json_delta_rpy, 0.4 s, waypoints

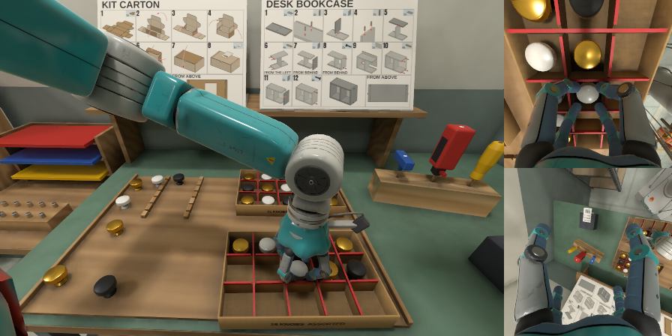R 496 -43 569, 24 -34 -91, 4 94 -34, 126, tips 0 -73 123, 72 0 123, 0 72 123, -72 0 123. L 382 126 49, 0 -1 -100, -13 -99 1, 35, tips 0 24 123, 24 0 123, 0 -24 123, -24 0 123. Base. Head 37 32. Camera 148 54 406, 68 51 -53, 60 -80 0

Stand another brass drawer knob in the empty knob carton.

{"right": {"position": {"x": 0.0, "y": -0.1, "z": 0.0}}, "left": {"position": {"x": 0.3, "y": 0.8, "z": 13.8}, "thumb": {"thumb_x": 0.0, "thumb_y": -0.5, "thumb_z": -0.1}, "index": {"index_x": 0.1, "index_y": 0.0, "index_z": 0.0}, "middle": {"middle_x": 0.0, "middle_y": 0.5, "middle_z": -0.1}, "ring": {"ring_x": 0.6, "ring_y": 0.0, "ring_z": -0.1}}, "base": {"forward": -0.3, "left": 0.0, "turn_left": 0.0}}
